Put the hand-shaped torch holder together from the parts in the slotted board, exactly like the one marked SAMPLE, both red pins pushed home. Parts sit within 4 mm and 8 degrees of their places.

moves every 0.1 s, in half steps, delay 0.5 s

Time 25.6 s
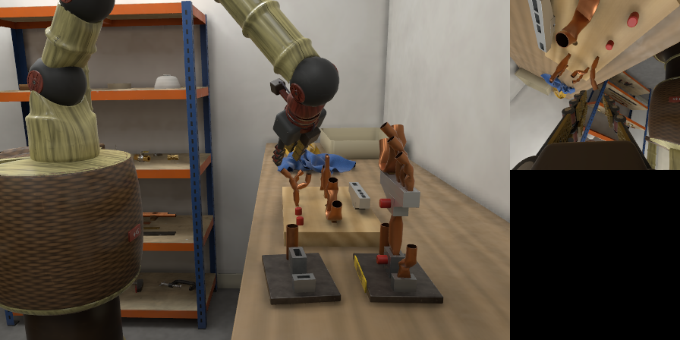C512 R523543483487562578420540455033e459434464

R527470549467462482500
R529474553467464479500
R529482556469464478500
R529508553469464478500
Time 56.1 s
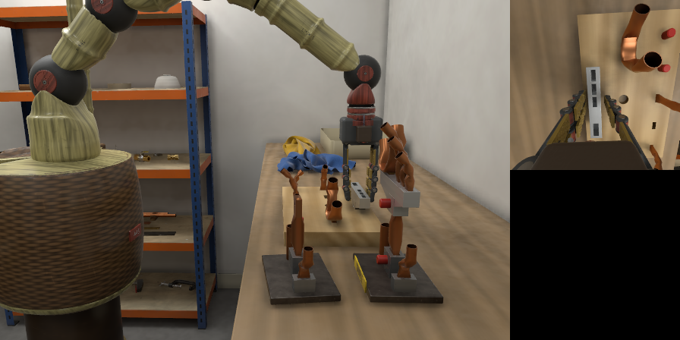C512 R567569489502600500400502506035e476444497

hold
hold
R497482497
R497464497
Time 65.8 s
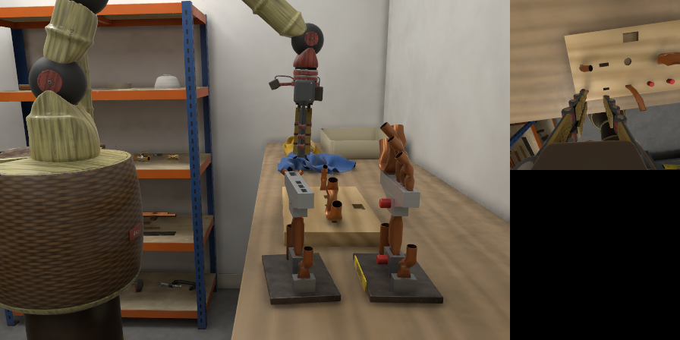C512 R536548525496600499488499401035e453420513

hold
R499498499
R499506499
R497518497
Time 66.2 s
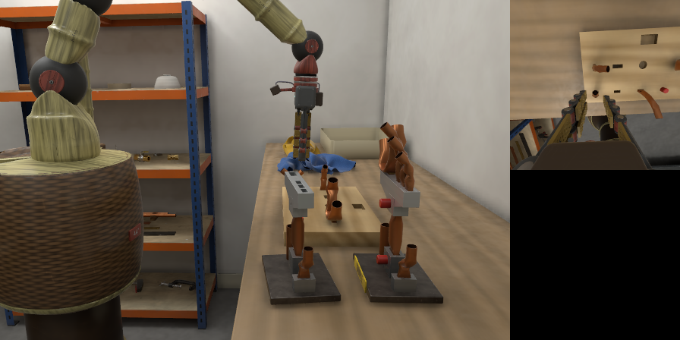C512 R537551530496600500493500400035e454421516

R497534497
R497542497500500497500
R497536497
R496524499
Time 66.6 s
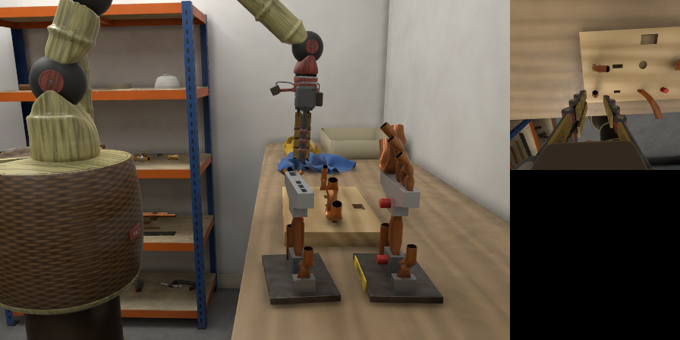C512 R537551530496600500493500400035e454422516

hold
R496502499
R499496499
hold
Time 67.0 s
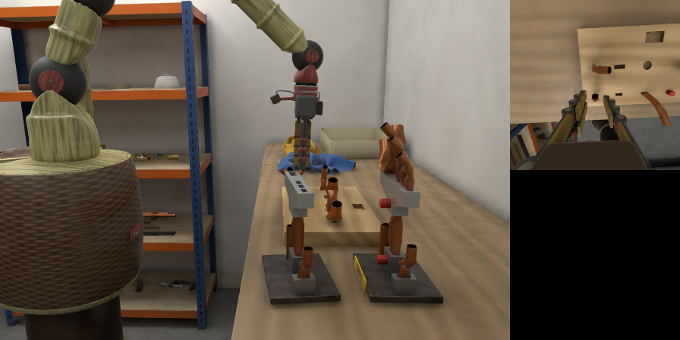C512 R537558530496600500493500400035e457425516

hold
hold
R497496497
R496496496
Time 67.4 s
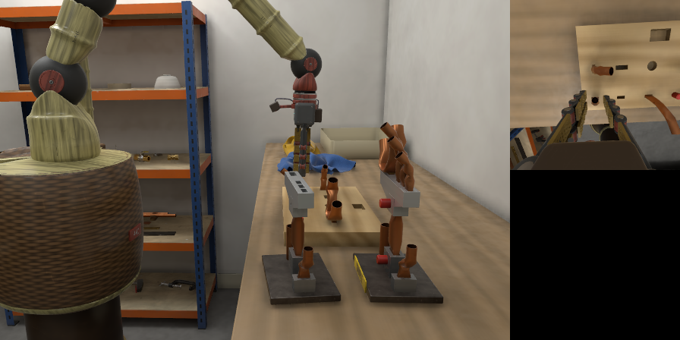C512 R537562530497600500493500400035e458426516

hold
R497496497
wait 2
R499496499500500500465
hold
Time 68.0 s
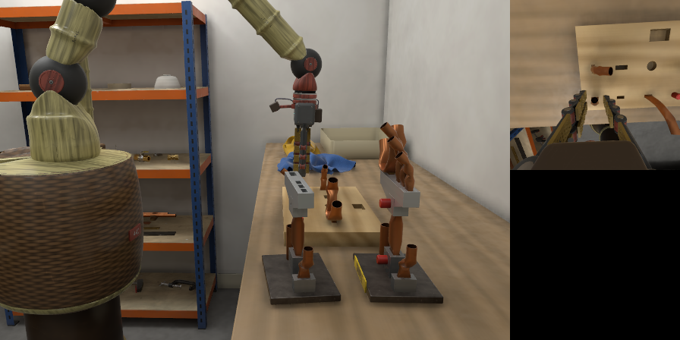C512 R537562530497600500493500400035e458426516

hold
hold
hold
hold
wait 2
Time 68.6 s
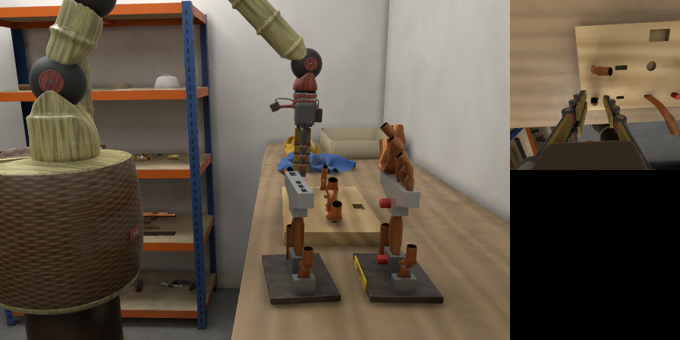C512 R537562530497600500493500400035e458426516

hold
hold
hold
hold
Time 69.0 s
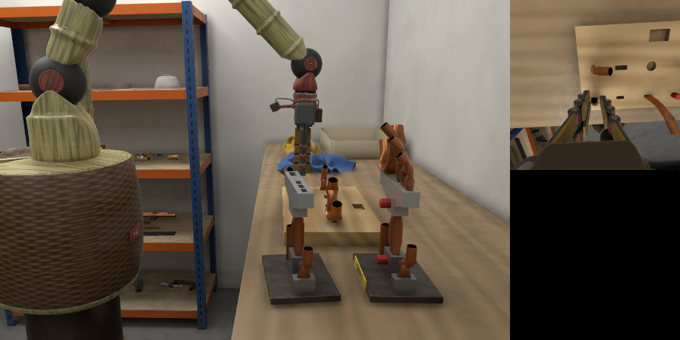C512 R537562530497600500493500400015e458426516

R497482497
R497464497
R497440497
R496426493500504500500
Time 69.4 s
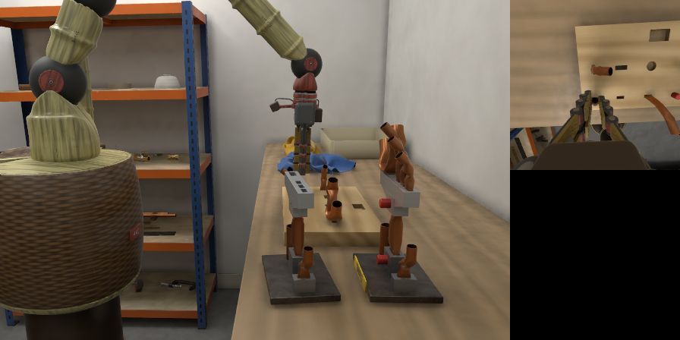C512 R537562530497600500493500400014e458426516

R494414463500522500500
R488412429499544501500
R485428395499562501500
R482448376497574500500
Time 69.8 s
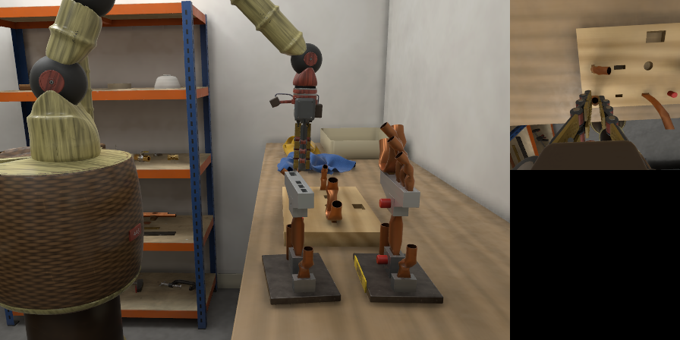C512 R537558530497600500493500400014e457424516

R480462366497582500500
R480466366497586500500
R479468370496588501500
R480466374496588501500
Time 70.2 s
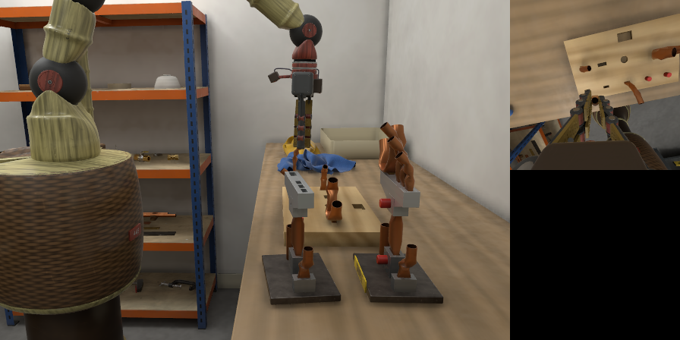C512 R535540520497600501472500404014e449416511

R480468377494588500500
R482470379494588500500
R480470380497590500500
R480468380497590500500
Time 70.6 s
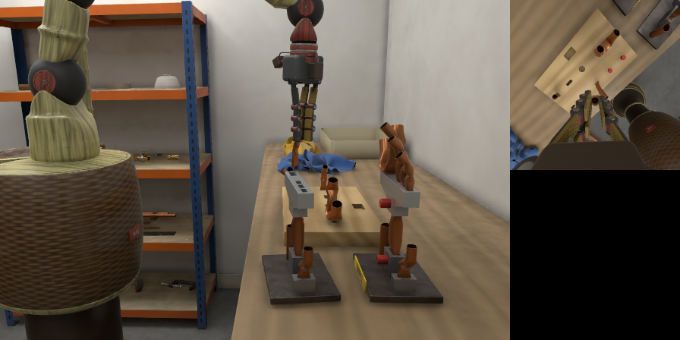C512 R532533492498600502422500437014e443411500

R480470377497588500500
R480470377497588500500
R482468373497588500500
R482466370497588500500
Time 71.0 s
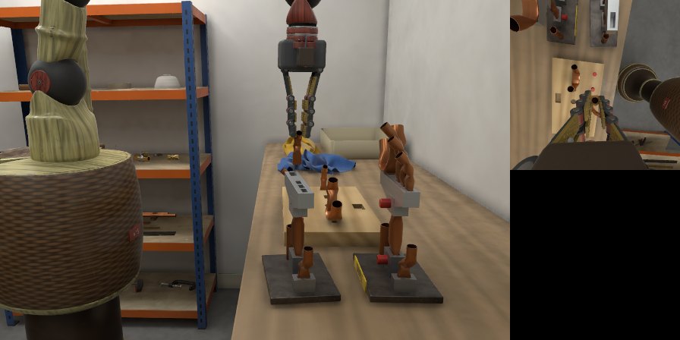C512 R528526466498600501400498498014e439409491

R479466367497584500500
R479468367497578500500
R480480377497568500500
R482496393497556500500
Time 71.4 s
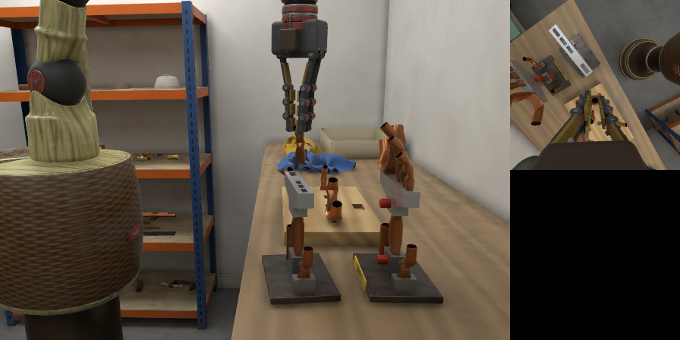C512 R524520440499600502420498560014e437410481

R488518429499538501500
R494530466497522500500
R499522493497510500500
hold
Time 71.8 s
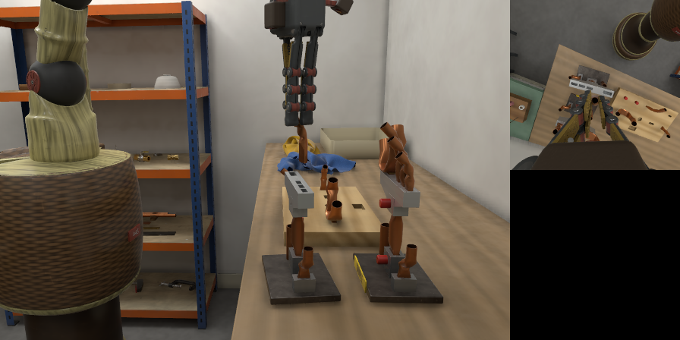C512 R520514411500600502468498595014e437413469

hold
hold
hold
hold
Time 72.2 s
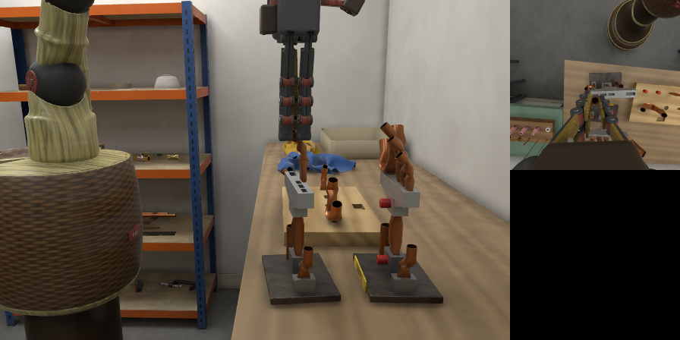C512 R518518398500600502493498600014e440418460

hold
R500496506
hold
hold
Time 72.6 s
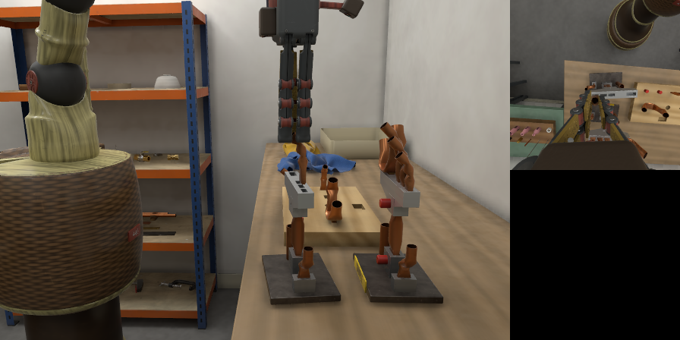C512 R518518398500600501493499600014e440418460

hold
hold
hold
hold
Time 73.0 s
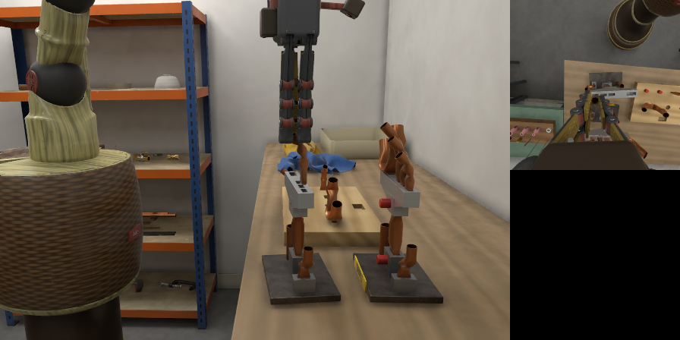C512 R519518398500600501493499600014e440418460

hold
R499496504
R499498504
R499504504497500500500
R499506504
R499504507
R497502506
R499504504
R499504501
R499504501
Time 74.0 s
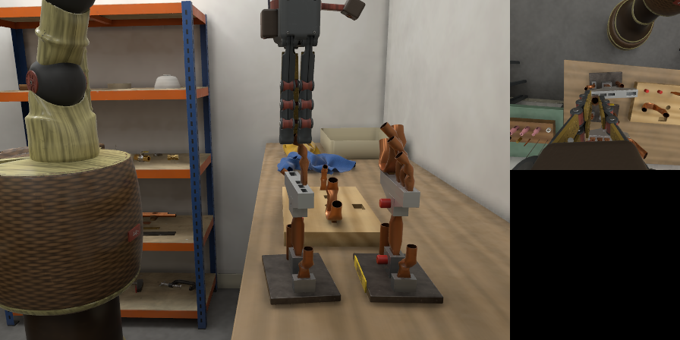C512 R519519398500600501493499600014e440418460

R497504503
R499504504
R497506503500500497500
R497506503
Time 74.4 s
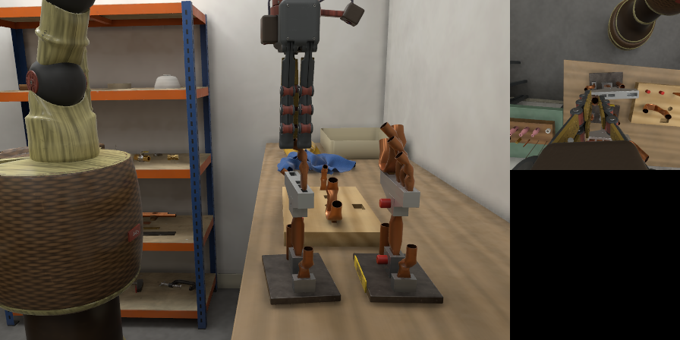C512 R519521399500600500493500600014e440418460

R496506504500500497500
R497506503
R497506503
R497504503
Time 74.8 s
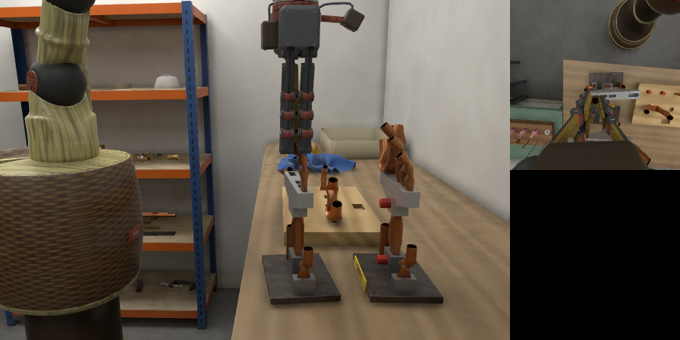C512 R519523399500600500493500600014e441419460

R497504503
hold
R497500503
hold
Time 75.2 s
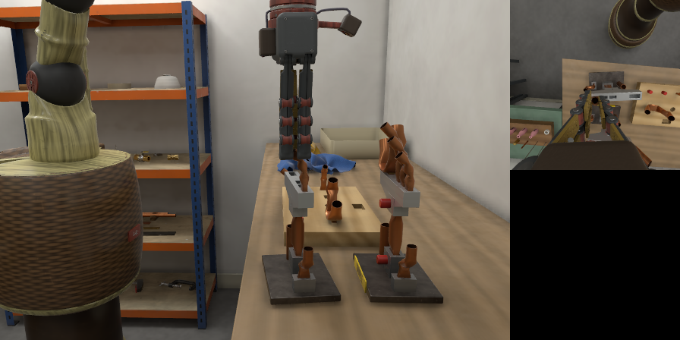C512 R519525399502600500493500600014e440419460

R497500503501500499500
R497496503500500500500
hold
hold
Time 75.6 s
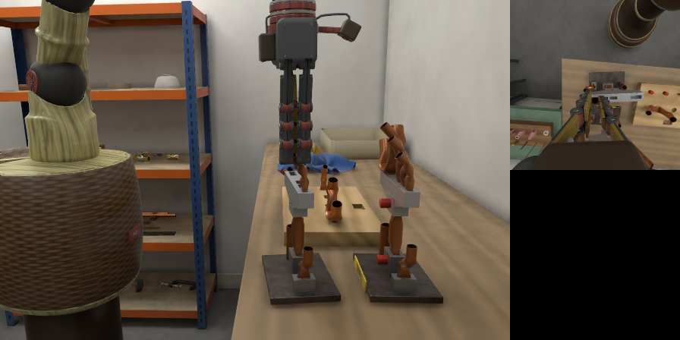C512 R519526399502600500493500600014e440419460

hold
hold
hold
R500496503501500499510
